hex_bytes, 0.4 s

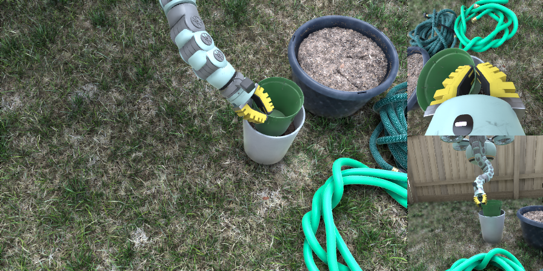R 153 868 600, 73 56 -39, -56 17 -81, 1. Camera 1108, 0 85 53, 100 0 0

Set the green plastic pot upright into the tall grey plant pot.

731838882800800800FE8
